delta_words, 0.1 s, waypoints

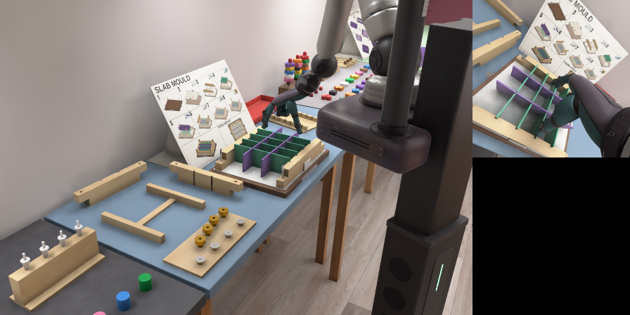R 147 534 1323, -1 100 -5, -88 2 48, 96, tips 15 -12 123, 24 105 124, 6 107 125, -10 40 66, -21 39 60. Base. Camera 1524, 0 44 90, 100 -1 0

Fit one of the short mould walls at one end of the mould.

R left 19 down 4 near 10 cw 7 close 17t500513501i500485501m500488500r500499501l500500499 B500500500
